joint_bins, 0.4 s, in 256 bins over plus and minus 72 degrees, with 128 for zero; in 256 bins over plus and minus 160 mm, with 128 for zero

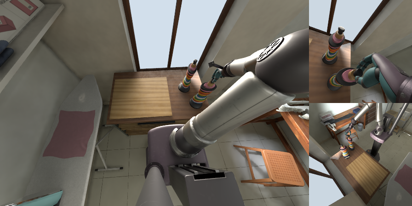R joints 57 19 17 112 13 14 -26, 448 -295 1159, 0 0 -100, 88 -47 0, 20, tips 14 29 124, 24 64 125, 5 64 125, -10 40 59, -21 40 54. Torso joints 846. Base. Camera 5 148 1712, 46 -3 -89, -7 -100 0

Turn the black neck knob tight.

72 129 75 129 84 130 214 14 128 128 128 128 128 128 128 128 128 128 129 127 128 129 126 128 128 128 128
